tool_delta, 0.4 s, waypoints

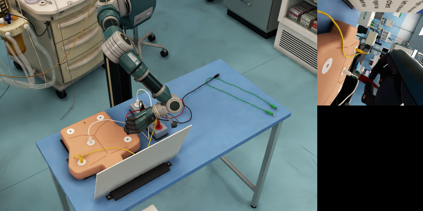R -151 1190 1125, -88 37 31, -34 0 -94, 1, tips 19 36 106, 18 57 107, 7 46 62, -10 43 55, -22 42 51. Base. Camera 1340, -1 69 72, 100 1 0

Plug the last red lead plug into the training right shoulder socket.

R516503508498499499499t501515491i504484488m500500499r500500500l500501500 B500500500
